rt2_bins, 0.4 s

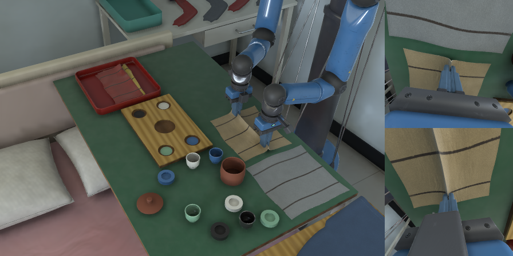R 413 47 28, 1 0 -100, 100 -2 1, 2. L 417 245 28, 1 -1 -100, 100 -2 1, 3. Base. Camera 1197 1073 1097, -37 -64 -67, -88 48 2

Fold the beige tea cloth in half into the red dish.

0 129 128 148 128 120 128 255 129 128 149 128 119 128 244 128 128 128
